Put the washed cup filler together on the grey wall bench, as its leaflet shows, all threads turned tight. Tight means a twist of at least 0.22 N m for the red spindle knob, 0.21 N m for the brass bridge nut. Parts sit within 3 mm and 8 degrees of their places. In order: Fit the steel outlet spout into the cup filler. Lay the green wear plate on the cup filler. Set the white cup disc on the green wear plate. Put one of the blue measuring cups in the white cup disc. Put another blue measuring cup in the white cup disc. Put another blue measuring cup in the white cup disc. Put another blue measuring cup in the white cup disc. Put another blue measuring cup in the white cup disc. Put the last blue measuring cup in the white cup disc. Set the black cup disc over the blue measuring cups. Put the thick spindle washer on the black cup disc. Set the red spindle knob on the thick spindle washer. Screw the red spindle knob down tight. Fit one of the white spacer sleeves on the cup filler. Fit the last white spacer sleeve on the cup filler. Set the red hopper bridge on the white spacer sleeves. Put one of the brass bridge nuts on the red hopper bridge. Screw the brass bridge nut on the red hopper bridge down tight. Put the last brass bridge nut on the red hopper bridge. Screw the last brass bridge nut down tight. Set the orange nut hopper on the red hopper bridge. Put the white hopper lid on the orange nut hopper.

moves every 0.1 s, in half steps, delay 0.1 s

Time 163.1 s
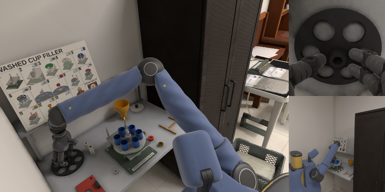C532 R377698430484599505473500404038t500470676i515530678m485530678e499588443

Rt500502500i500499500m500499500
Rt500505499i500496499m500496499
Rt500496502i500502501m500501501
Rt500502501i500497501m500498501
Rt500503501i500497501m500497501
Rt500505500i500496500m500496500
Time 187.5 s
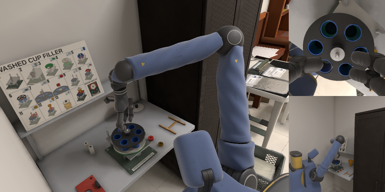C532 R463655440498600495520505598067t500454667i515544669m485544669e579564449

Rt500429491i500567495m500567495
Rt500452485i500546488m500546488
hold
Rt500492495i500513493m500513493
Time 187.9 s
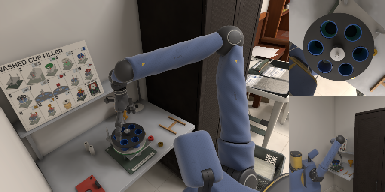C532 R463655440498600495520505598152t500384658i515612664m485612664e579564449

hold
R500496497500504500500t500505505i500495503m500495503
R501494498500514500500t500512511i500488508m500488508
R503490500500526500500t500512510m500489507
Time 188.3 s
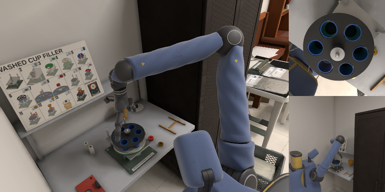C532 R463655441498600495525505597152t500386662i515611665m485611665e579564449

R505492504502540501500t500513510i500491506m500492505
R511494508502550501500t500514509i500486509m500487508e515508514
R523498519500562500500t500512508i500487508m500487508
R531500528500570500500t500512506i500488507m500488507
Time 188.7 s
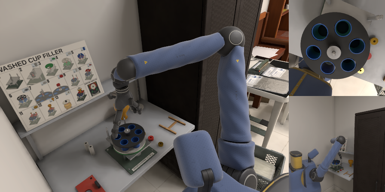C532 R466654443496600497559505580152t500402673i515597674m485598674e583566453

R537506535500574500500t500510503i500488503m500489504
R541508538500576500500t500508502i500489502m500490503e542526531
R545512541500578500500t500504500i500488500m500489501e547528530
R547514540500578500500i500488500m500487501e547530530
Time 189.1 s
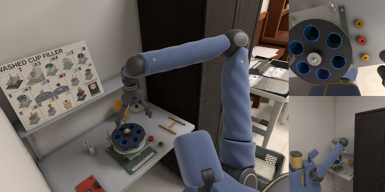C532 R475656453494600498594506534148t500413677i515582678m485585678e592572460

R547522540498576499500t500505500i500488500m500488500e549522519
R547532537498574499500t500510500i500488500m500489500e549512504
R541546528498566499500t500511500i500488500m500489500e539518514
R535558521500554497500t500509500i500488500m500489500
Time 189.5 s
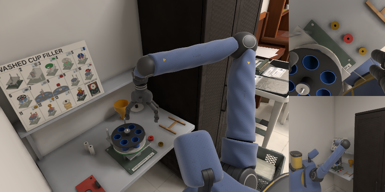C532 R486664461494600500598506479123t500423677i515567678m485570678e602576463

R526560512499536494500t500508500i500488500m500489500
R518556503500522493500t500508500i500488500m500489500
R511544496500510493500t500509499i500488500m500488500
R504530495500504493500t500510499i500488500m500488500
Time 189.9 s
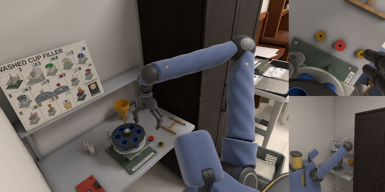C532 R490677463498600500592501460099t500433677i515552678m485556678e602581469

R502514497t500510500i500488500m500488500e492500501
Rt500510500i500488500m500488500
R501496496t500510500i500488500m500488500
Rt500510500i500488500m500488500
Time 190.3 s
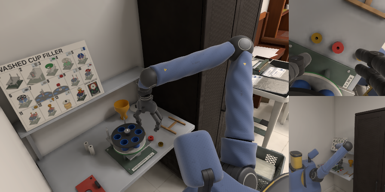C532 R491679463500600500592500460072t500445677i515538678m485541678e600581469

Rt500512500i500495500m500488500
Rt500512500i500495500m500495500
Rt500512500i500497500m500495500
Rt500512500
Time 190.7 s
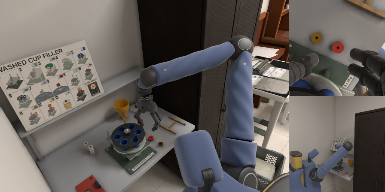C532 R490679463500600500592500460050t500459677i515531678m485532678e600581469

Rt500501500i500499500
Rt500503499i500496499m500495499
Rt500501500i500501500m500499500
Rt500505499i500498499m500498499
Rt500506499i500498499m500498499
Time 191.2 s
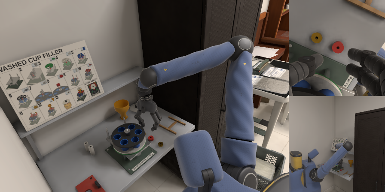C532 R490679463500600500592500460041t500465676i515529678m485528678e600581469

R500500497t500501500i500501500m500501500
R500508497t500501500i500499500m500499500e505514504
R500524497t500501501i500502501m500502501e503530502
R500538497t500501500i500500501m500499500e502544504
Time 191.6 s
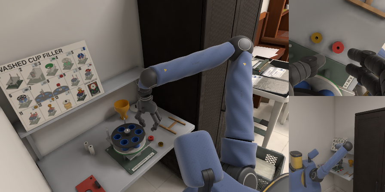C532 R490681463500600500592500460037t500468676i515528677m485527677e600584469

R498546499t500504500i500498500m500498500e502550507
R498546499t500500501i500501500m500501500e502548507
R500540497i500501500e505544504
R500528497t500499500e505540496
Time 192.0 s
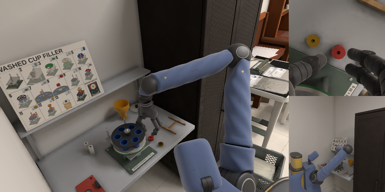C532 R490691463500600500592500460035t500470677i515528678m485527678e600594470

hold
Rm500501500
hold
hold
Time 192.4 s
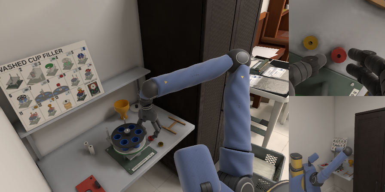C532 R490693463500600500592500460037t500470676i515529678m485529678e600596469

hold
R502514497
R504530495
R502532497
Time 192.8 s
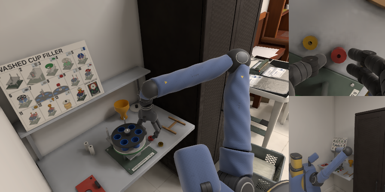C532 R491696462500600500592500460037t500470676i515529678m485529678e600598471

R501526498
R501516496
R500508497502498501500
hold
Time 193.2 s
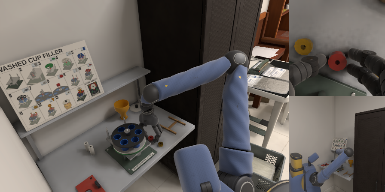C532 R491702462500600500592500460037t500470676i515529678m485529678e600600473

R500500497500500500500
hold
hold
Rt500504500i500496500m500496500
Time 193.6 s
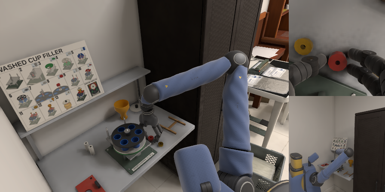C532 R491702462500600500592500460036t500470676i515529678m485529678e600600473

hold
Ri500496500
Rt500504500i500496500m500496500
Ri500496500m500496500
Rt500504500i500496500m500496500
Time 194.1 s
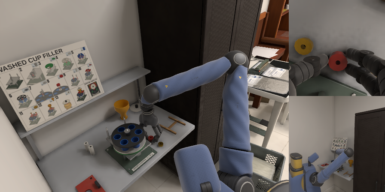C532 R491702462500600500592500460028t500474676i515524678m485524678e600600473

Rt500499500i500501500m500496500
Rt500503499i500499499m500499499
Rt500507497i500495498m500496498
Rt500513496i500491497m500493497
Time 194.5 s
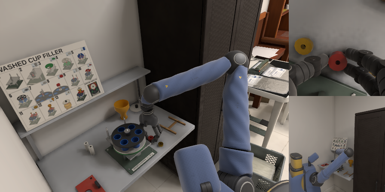C532 R491702462500600500592500460026t500474676i515523678m485523678e600600473

Rm500492498
hold
Ri500491498m500492498
hold
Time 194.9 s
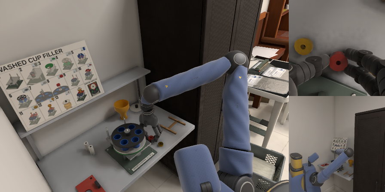C532 R491702462500600500592500460023t500477676i515522677m485522677e600600473

hold
R498480499
R498458499e510484483
R497438500502502501500e512478474
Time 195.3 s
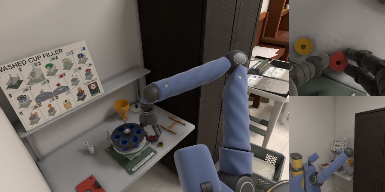C532 R491699463500600500592500460023t500477676i515522678m485522677e601598471

R495426504502500501500e511476471
R490410507500496503500e505470464
R485398504500492500500e495460454
R473394493500482500500e478452446
